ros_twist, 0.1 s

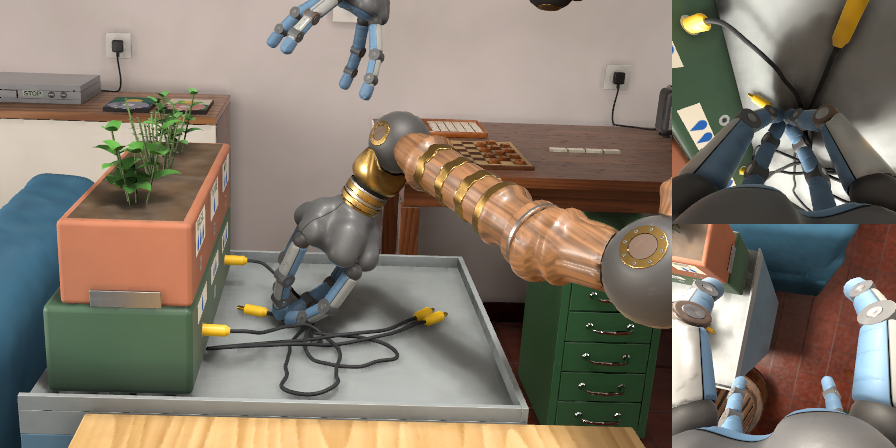R 746 -268 310, 44 21 -87, -33 -87 -37, 195, tips 0 -110 179, 109 0 179, 0 109 179, -109 0 179. L 712 159 22, 50 4 -86, -55 -75 -36, 3, tips 0 13 178, 13 1 181, 0 -10 181, -15 -1 178. Camera 495 1308 510, 13 -95 -30, -99 -14 3

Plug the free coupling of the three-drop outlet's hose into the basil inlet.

right_twist: {linear: {x: 0.000, y: 0.000, z: 0.000}, angular: {x: 0.00, y: 0.00, z: 0.00}}
right_gripper: {position: 0.195}
right_thumb: {thumb_x: 0.000, thumb_y: 0.000, thumb_z: 0.000}
right_index: {index_x: 0.000, index_y: 0.000, index_z: 0.000}
right_middle: {middle_x: 0.000, middle_y: 0.000, middle_z: 0.000}
right_ring: {ring_x: 0.000, ring_y: 0.000, ring_z: 0.000}
left_twist: {linear: {x: 0.002, y: -0.002, z: -0.007}, angular: {x: 0.00, y: 0.00, z: 0.00}}
left_gripper: {position: 0.040}
left_thumb: {thumb_x: 0.000, thumb_y: 0.009, thumb_z: -0.017}
left_index: {index_x: 0.000, index_y: 0.000, index_z: 0.000}
left_middle: {middle_x: -0.007, middle_y: 0.029, middle_z: -0.026}
left_ring: {ring_x: -0.026, ring_y: 0.001, ring_z: 0.002}
